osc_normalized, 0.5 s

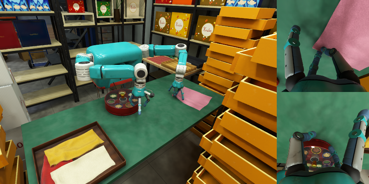R 542 -130 131, 0 0 -100, -57 -82 0, 50, tips 0 -32 123, 94 0 110, 0 32 123, -92 0 112. L 478 287 27, -1 0 -100, 4 100 0, 0, tips 0 1 123, 75 0 122, 0 -9 128, -75 0 122. Base. Camera 1097 -560 648, -68 52 -52, 59 81 4

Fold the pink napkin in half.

[0.000, 0.000, 0.000, 0.000, 0.000, 0.000, 0.20, 0.000, 0.000, 0.000, 0.000, 0.000, 0.000, 0.000, 0.000, 0.000, 0.000, 0.000, 0.000, 0.013, -0.297, 0.006, 0.001, 0.004, -0.055, 1.00, 0.000, 0.000, 0.000, 0.000, 0.000, 0.000, 0.000, 0.000, 0.000, 0.000, 0.000, 0.000, 0.000, 0.000, 0.000]
